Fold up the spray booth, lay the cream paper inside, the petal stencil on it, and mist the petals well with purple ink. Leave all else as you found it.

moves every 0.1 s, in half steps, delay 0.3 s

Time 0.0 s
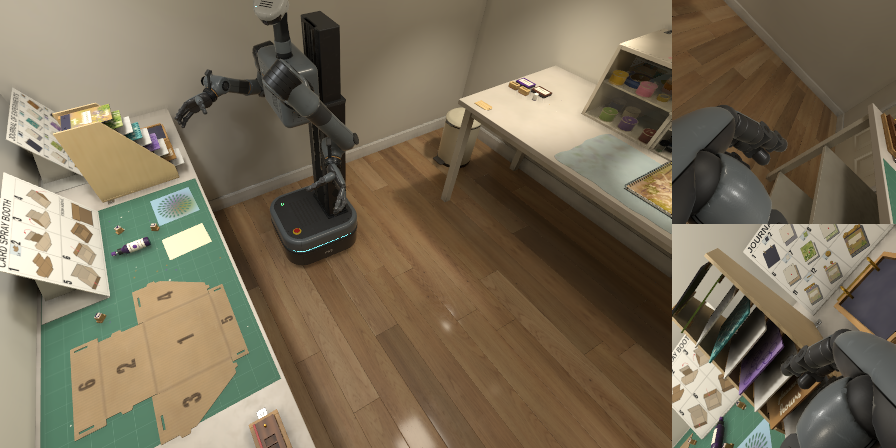C548 R342703585512510401403522490096t517487622i529606624m506607625r482607621e395736705 L479720476438526426422467553096t517513622i529394624m506393625r482393621e453627505

hold
R500496500 L500496500
R500486500e500486500 L500486500e500486500
R500472500e501470502 L500472500e502472499
R500460500e500460500 L500460500e500460500
R500450500e496458497 L500450500e491452505
R500446500e494458496 L500448500e489450505
R500454500e497458499 L500454500e496456502
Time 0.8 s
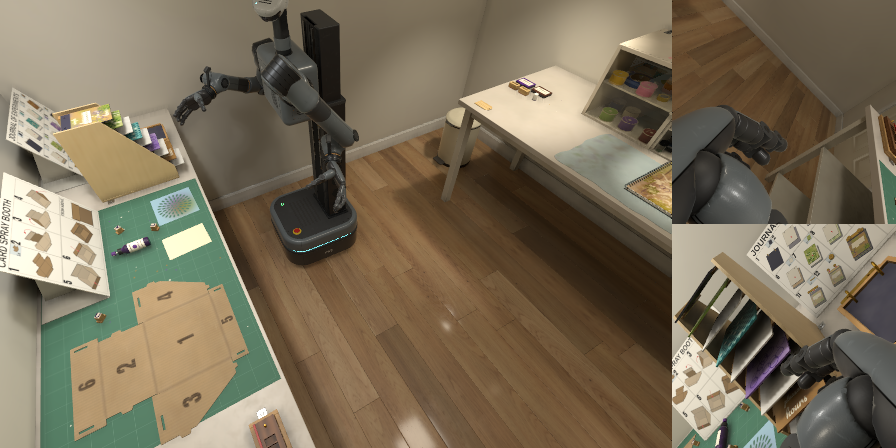C548 R342697585512510401403522490096t517487622i529606624m506607625r482607621e395730704 L479714476438526426422467553096t517513622i529394624m506393625r482393621e453621506

R500460500e501458502 L500458500e502460499
R501460502e501458502 L500458500e500458500
R501458502e500460500 L500458500e500458500
R500460500e500460500 L500460500e502460499
R500460500e500460500 L500460500e502460499
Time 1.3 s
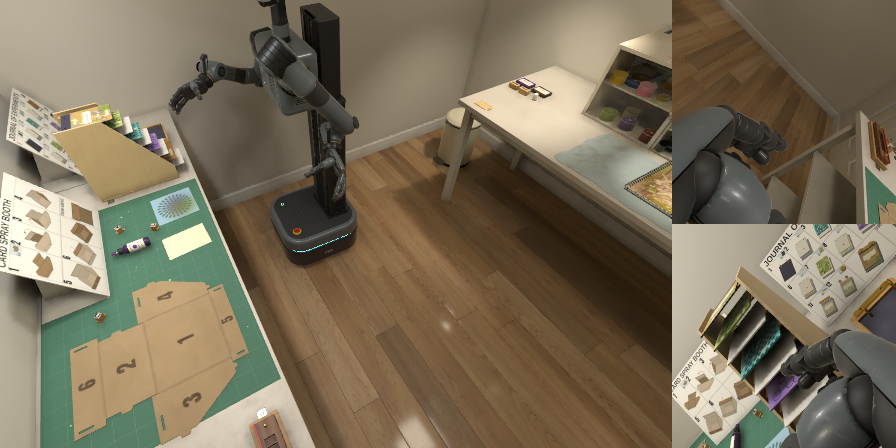C548 R342684585512510401403522490096t517487622i529606624m506607625r482607621e394719704 L479701476438526426422467553096t517513622i529394624m506393625r482393621e451609506

R500462500e500460500 L500462500e502462499
R500464500e503462501 L500464500e502462499
R500464500e503460501 L500464500e504464498
R500470500e506460504 L500470500e512468494
R500484500e506470504 L500482500e512480494
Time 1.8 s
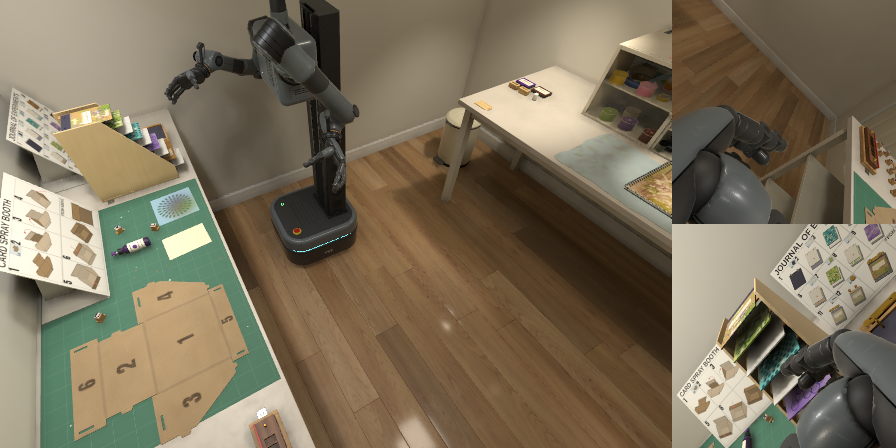C548 R342673585512510401403522490096t517487622i529606624m506607625r482607621e394708704 L479690476438526426422467553096t517513622i529394624m506393625r482393621e451598506

hold
hold
hold
hold
hold
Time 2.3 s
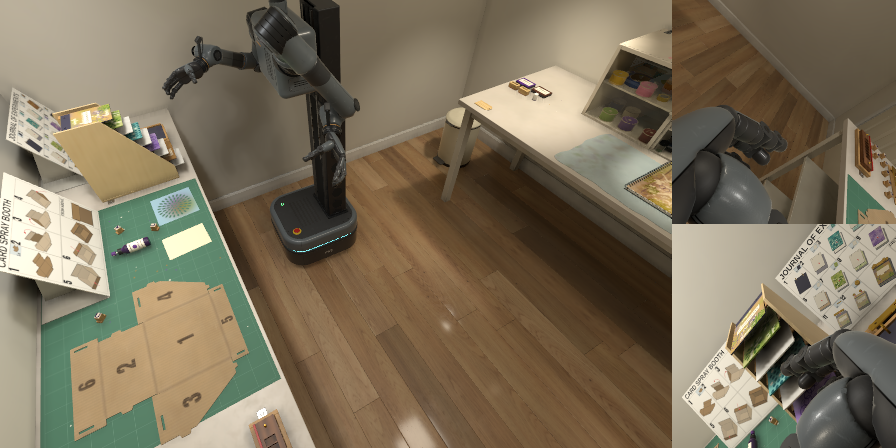C548 R342670585512510401403523490096t517487622i529606624m506607625r482607621e395702705 L479686476438526426422467553096t517513622i529394624m506393625r482393621e453593505

B500500502
B499500508
L500500500 B499500516
B498500526
R502498499 L503500501 B497500535
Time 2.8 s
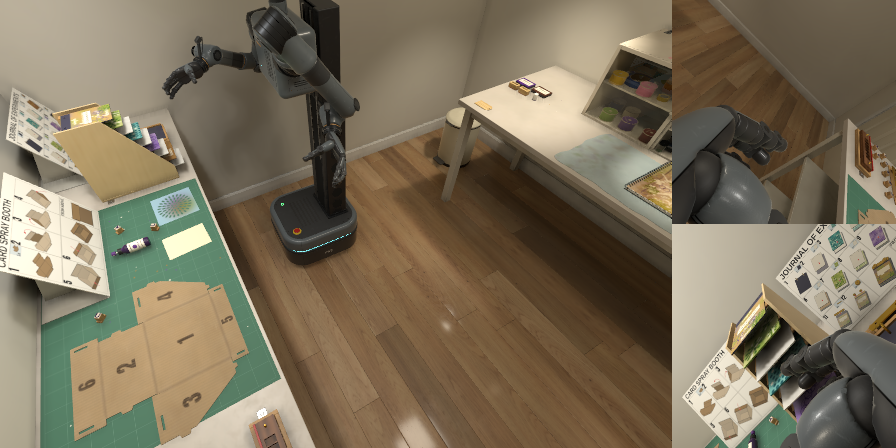C548 R342669585513510401403523490096t517487622i529606624m506607625r482607621e395702704 L480686477439526425422467553096t517513622i529394624m506393625r482393621e454593505

B496500542
R502498499 L504500500 B496500549
L503500501 B495500555
B495500561
R502500499 B494500566
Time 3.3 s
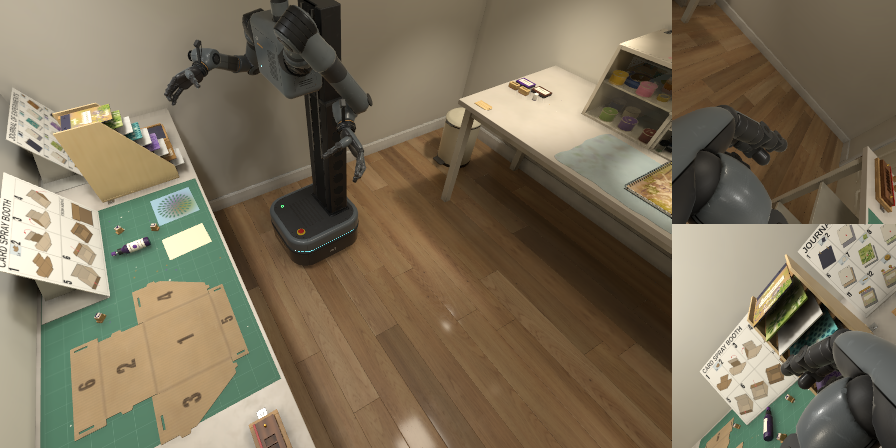C548 R350669571526510404405522477096t517487622i529606623m506607625r482607621e385702697 L501686483449526418415467542096t517513622i529394624m506393625r482393621e471594508

B494500572
L503500501 B494500576
B493499580
B492499582
L501498502 B493499583
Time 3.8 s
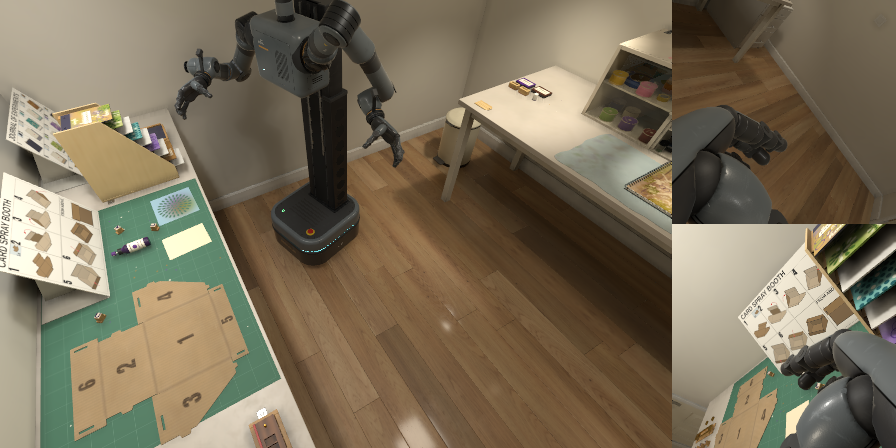C548 R368669548550510414414522453096t517487622i529606623m506607625r482607621e371702679 L537686501472526408407467519096t517513622i529394624m506393625r482393621e502594518

B493499583
B493499584
R500500500 B493499582
B493499580
B493499577
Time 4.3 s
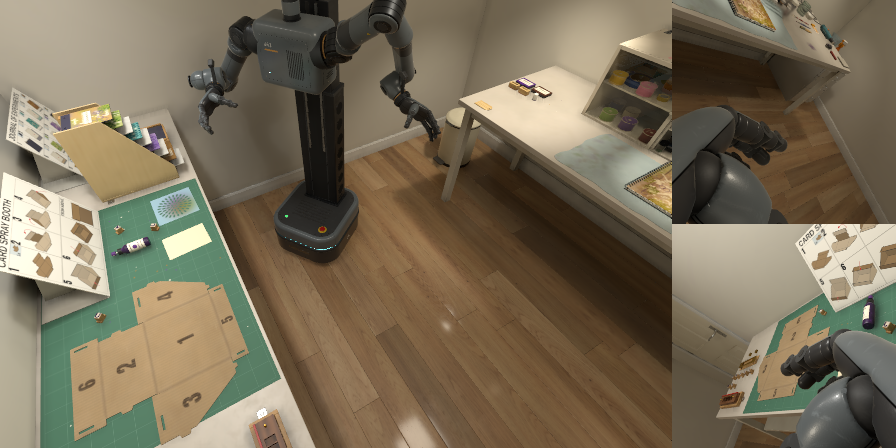C548 R398669529574510433433522429096t517487622i529606623m506607625r482607621e361702654 L573686536502526403406467490096t517513622i529394624m506393625r482393621e535594541

B494499572
B494499567
B495499561
B495500555
L499500498 B496500549
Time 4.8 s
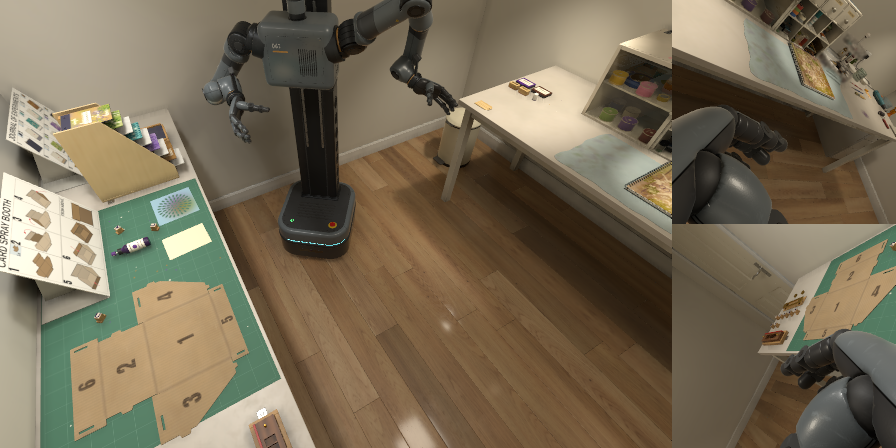C548 R430669519589510456455522413096t517487622i529606623m506607625r482607621e358702629 L595686575528526408413467464096t517513622i529394623m506393625r482393621e557594569

B497500542
R497500499 B497500534
B498500525
B499500517
R497500499 L498500496 B499500509
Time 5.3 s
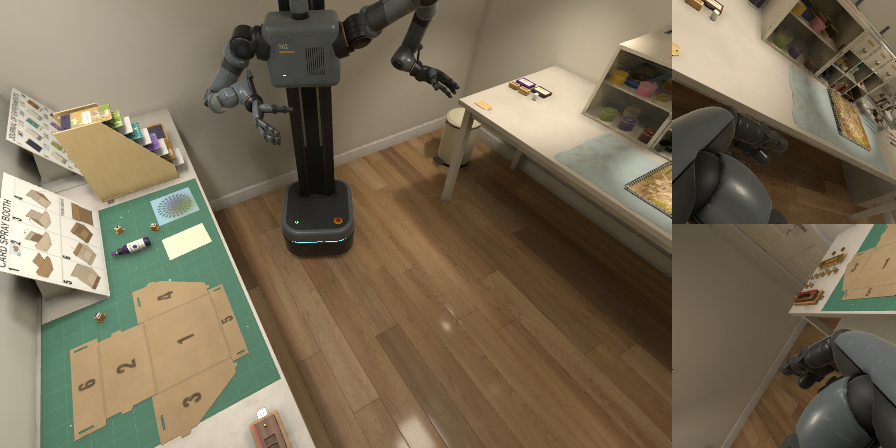C548 R450669518596510473471522407096t517487622i529606624m506607625r482607621e360702613 L603686602544526414420467449096t517513622i529394623m506393625r482393621e567594589

R497500499 B502500503
B508500503
B515500507
B522500513
B529500517
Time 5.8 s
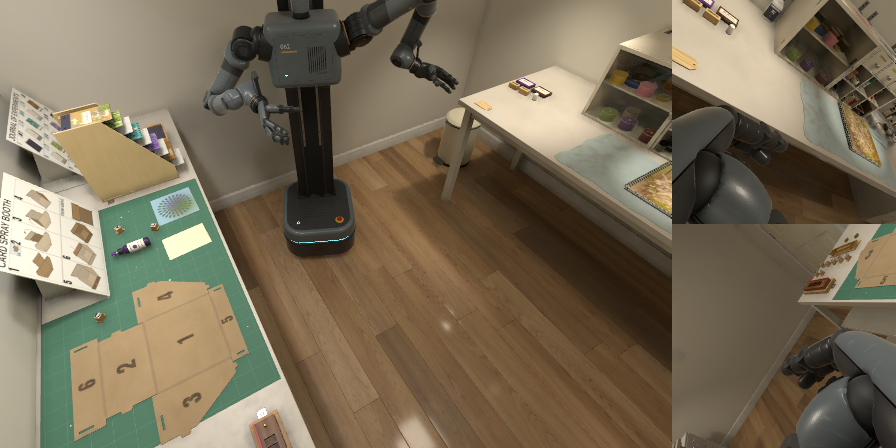C548 R453669517597510476474522406096t517487622i529606624m506607625r482607621e361702609 L604686606547526416422467446096t517513622i529394623m506393625r482393621e568594592

B537500521
B543501524
L501500497 B548501527
B554501529
L502500499 B559502531
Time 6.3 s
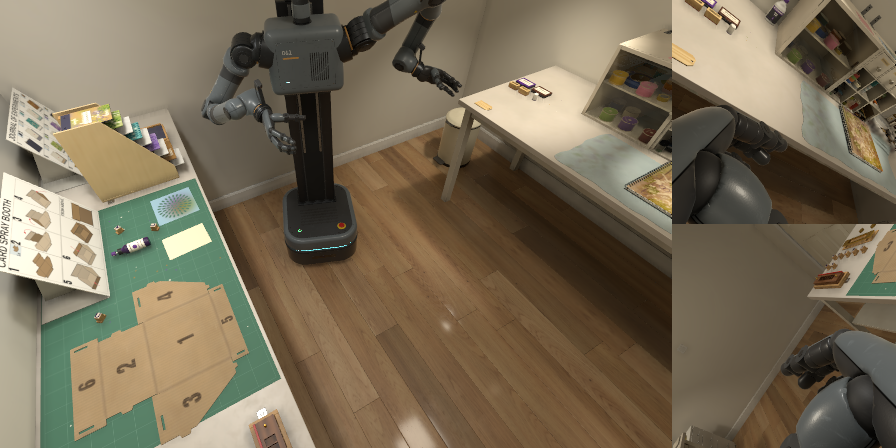C548 R461669503598510481479522405096t517487622i529606623m506607625r482607621e363702593 L607686599552526418425467442096t517513622i529394623m506393625r482393621e571594584

B563502534
B566502534
R503500501 B569502535
L500500500 B571503538
B571503538
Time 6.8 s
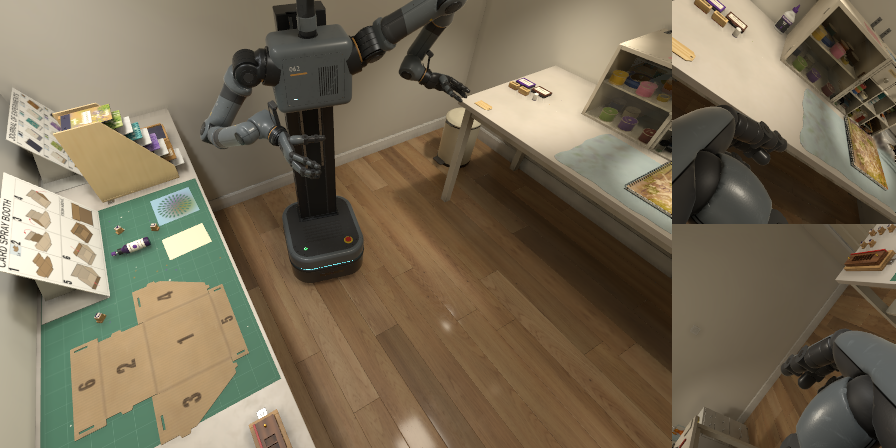C548 R482669469599510494492522403096t517487622i529606623m506607625r482607621e375702543 L615686583561526425433467433096t517513622i529394623m506393625r482393621e582594563

B573503536
B572503535
B570502535
B567502534
B564502533
